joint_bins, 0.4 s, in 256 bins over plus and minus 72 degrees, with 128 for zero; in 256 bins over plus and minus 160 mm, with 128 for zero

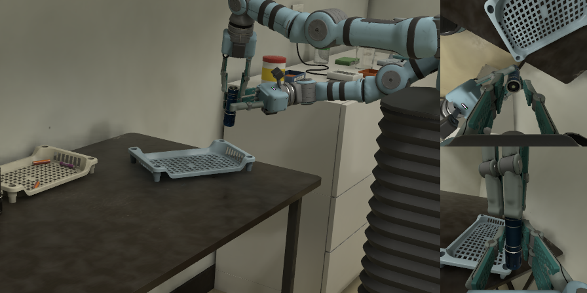R joints 47 -12 33 82 -48 68, 617 90 877, 52 85 -9, 84 -48 26, 26. L joints 80 -6 25 10 -94 129, 609 106 929, 18 -21 -96, 85 52 5, 35. Torso joints 268. Camera -329 1736 1314, 49 -82 -28, -85 -52 6

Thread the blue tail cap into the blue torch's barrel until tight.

128 128 128 128 128 128 27 130 128 124 128 130 181 74 128
